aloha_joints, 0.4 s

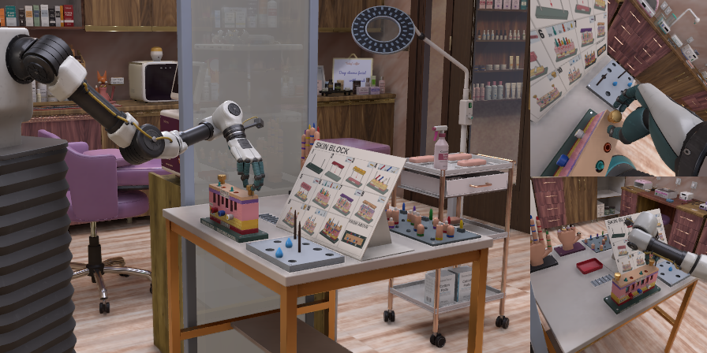R joints 34 26 64 -15 -110 100, 441 -542 160, -1 1 -100, -51 -86 0, 37, tips 16 21 124, 24 73 126, 7 72 125, -10 40 59, -22 40 54. Torso joints 438. Base. Camera -1438 -1453 588, 89 41 -19, 42 -91 0
[0.590, 0.450, 1.110, -0.266, -1.912, 1.744, 0.38, 0.016, 0.021, 0.124, 0.024, 0.073, 0.126, 0.007, 0.072, 0.125, -0.010, 0.040, 0.059, -0.022, 0.040, 0.054, 0.438, 0.000, 0.000, 0.000]

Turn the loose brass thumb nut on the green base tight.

[0.259, 0.613, 1.542, -0.006, -1.606, 1.221, 0.36, 0.015, 0.021, 0.124, 0.023, 0.071, 0.126, 0.007, 0.071, 0.125, -0.010, 0.040, 0.064, -0.021, 0.038, 0.057, 0.438, 0.000, 0.000, 0.000]
